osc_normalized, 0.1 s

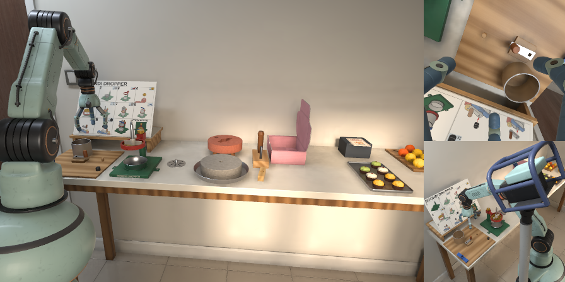R 482 219 173, -1 0 -100, -12 99 0, 108, tips 0 -62 146, 54 31 146, -54 31 147. Base. Camera -555 -659 525, 91 26 -33, 28 -96 0

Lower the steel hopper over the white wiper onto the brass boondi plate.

[0.023, 0.129, -0.059, 0.000, -0.001, 0.049, -0.52, 0.000, 0.000, 0.000, 0.000, 0.000, 0.000, 0.000, 0.000, 0.000, 0.000, 0.000, 0.000]
